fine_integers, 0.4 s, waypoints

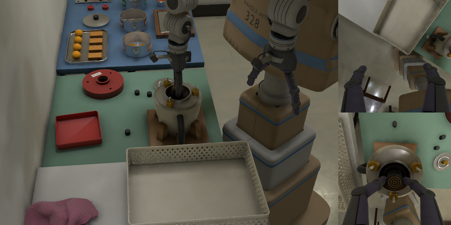R 332 -144 184, 0 0 -100, -56 -83 0, 35, tips 0 -26 146, 0 26 147. L 332 223 381, 0 0 -100, 0 -100 0, 126, tips 0 75 146, 0 -74 147. Base. Camera 1102 774 1103, -47 -59 -65, -78 63 0
33232,-14430,18414,30057,-9115,-66,3458,0,-2566,14632,0,2552,14700,33163,22304,38087,-31406,-2,32,12610,0,7455,14602,0,-7402,14656,0,0,0

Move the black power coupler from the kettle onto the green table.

33218,-14424,20468,30056,-9120,-70,1754,0,-1166,14132,0,552,14000,33168,22299,38084,-31404,1,18,12610,0,7455,14602,0,-7402,14656,10,-5,1
